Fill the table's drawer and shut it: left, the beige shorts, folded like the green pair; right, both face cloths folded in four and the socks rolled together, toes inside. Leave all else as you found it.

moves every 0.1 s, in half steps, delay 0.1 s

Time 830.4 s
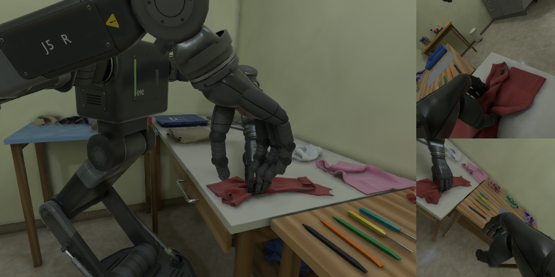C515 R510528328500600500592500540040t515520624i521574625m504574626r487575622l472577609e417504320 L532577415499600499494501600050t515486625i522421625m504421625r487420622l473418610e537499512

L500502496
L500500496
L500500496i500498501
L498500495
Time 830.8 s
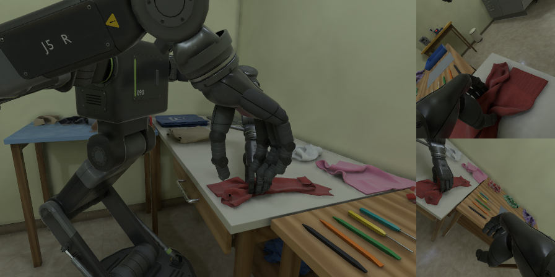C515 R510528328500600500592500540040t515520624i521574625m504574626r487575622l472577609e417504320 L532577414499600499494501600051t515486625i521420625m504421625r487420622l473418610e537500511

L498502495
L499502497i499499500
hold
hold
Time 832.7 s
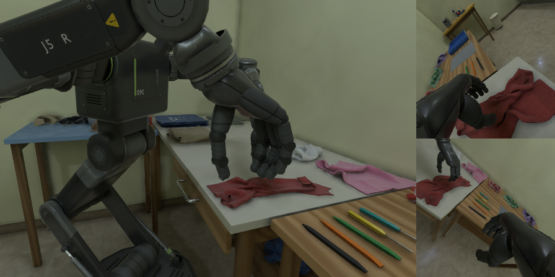C515 R510528328500600500592500540040t515520624i521574625m504574626r487575622l472577609e416504320 L540559416500600500463500593050t515486625i521421626m504421625r487420622l473418610e537490515

L552474521501468498500
L552478521500468500500
L550484521500468500500
L549490518501468498500
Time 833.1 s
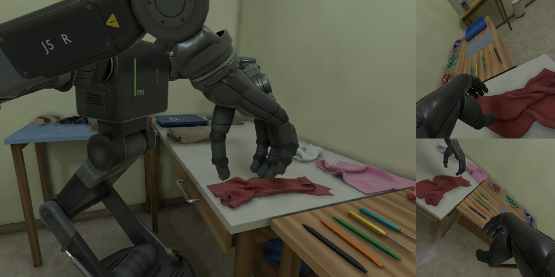C515 R510528328500600500592500540040t515520624i521574625m504574626r487575622l472577609e416504320 L551553420500600500441500581050t515486625i521421626m504421625r487420622l473418610e536489518

L548494515503468499500e501494492
L545498512502470501500e502492486
L545498507500472500500
L548498504498472499500
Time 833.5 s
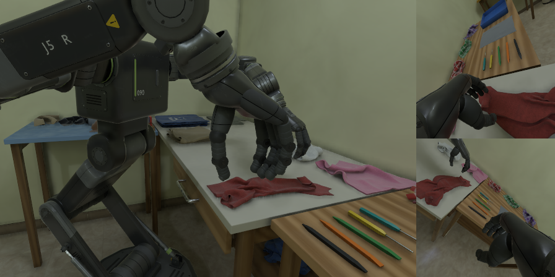C515 R510528328500600500592500540040t515520624i521574625m504574626r487575622l472577609e416504320 L561552423500600501425499566050t515486625i521421626m504421625r487420622l473418610e537488517

L548500504500472500500
L551502503501470498500
L550502501501470498500
L551506499500472500500
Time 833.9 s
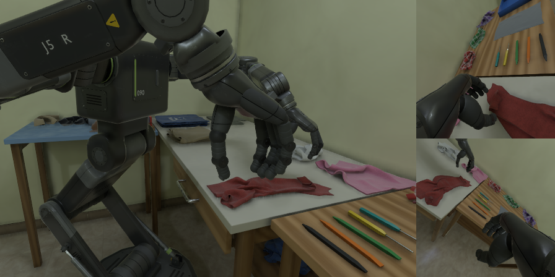C515 R510528328500600500592500540040t515520624i521574625m504574626r487575622l472577609e416504320 L572553424500600501413499549050t515486625i521421626m504421625r487420622l473418610e537489513

L554508498500472500500
L552508497498474499500e501502459
L531504499499482497500e500498471
Le500502491
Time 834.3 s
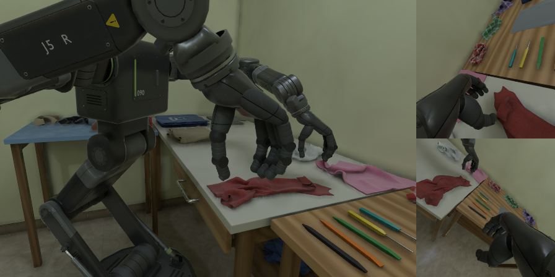C515 R511528328500600500592500540040t515520624i521574625m504574626r487575622l472577609e416504320 L583555423499600501405499530050t515486625i521421626m504421625r487420622l473418610e537490505

L498498504
hold
L500498500t500503500i500497500m500497501r500497500l500497500
L498510495500498500500t500508500i500492500m500492501r500491500l500492499
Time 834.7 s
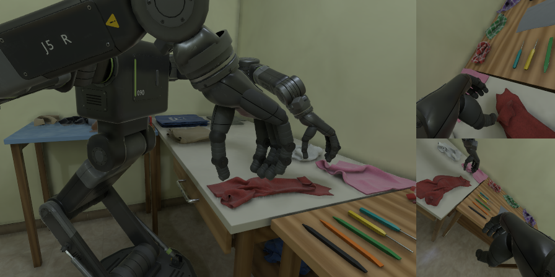C515 R510528328500600500592500540040t515520624i521574625m504574626r487575622l472577609e416504320 L584555423500600501404500527050t515486625i521421626m504421625r487420622l473418610e537490504

L494524489500494500500t500509500i500491500m500491500r500491500l501494500
L492534488500492500500
L494536489498490499500
L494538489498490499500l499498500
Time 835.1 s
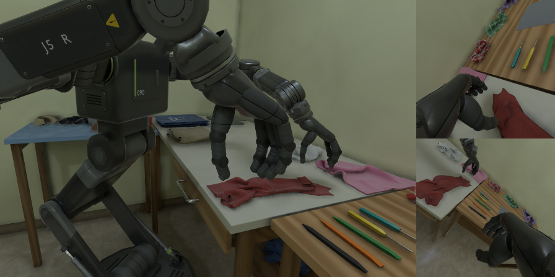C515 R510528328500600500592500540040t515520624i521574625m504574626r487575622l472577609e416504320 L584559421500600501403500524067t515494625i521412626m504412625r487411622l473411609e537493501

L493542490498490499500
L494542495e497520479
L496540498500496500500
L497536501
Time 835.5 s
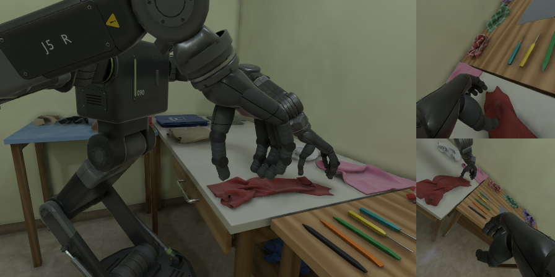C515 R510528328500600500592500540040t515520624i521574625m504574626r487575622l472577609e416504320 L583568418500600500402500518069t515495625i521411626m504411625r487411622l472411609e537498497

L496532500
L497518501
hold
hold
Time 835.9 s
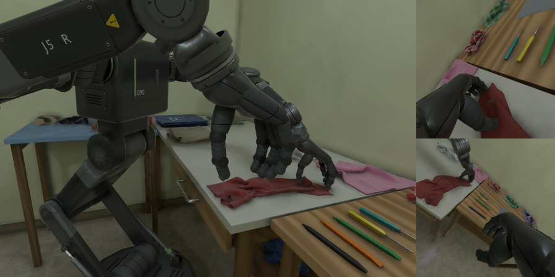C515 R510528328500600500592500540040t515520624i521574625m504574626r487575622l472577609e416504320 L582575418500600500401500517069t515495625i521411626m504411625r487411622l472411609e536502495

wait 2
L501500503
L499502502
L499504502
L498504504
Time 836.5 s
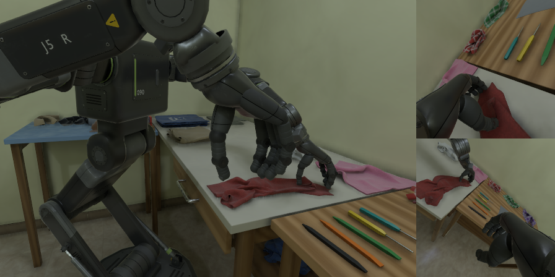C515 R510528328500600500592500540040t515520624i521574625m504574626r487575622l472577609e416504320 L582575418500600500401500517069t515495625i521411626m504411625r487411622l472411609e536502495

L498504504
L499502502
L499502502
L499502502
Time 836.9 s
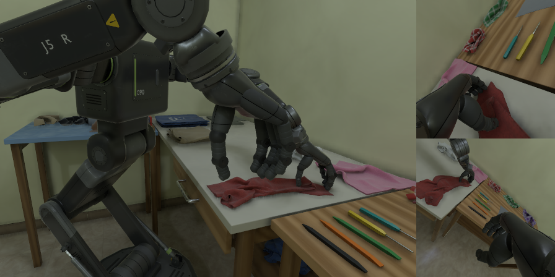C515 R510528328500600500592500540040t515520624i521574625m504574626r487575622l472577609e416504320 L582576418500600500401500517069t515495625i521411626m504411625r487411622l472411609e536503495

hold
hold
Lt500498500i500502500m500503500r500502500l500501500
Lt500496500i500504500m500505500r500505500l500503500
Lm500505500l500502500
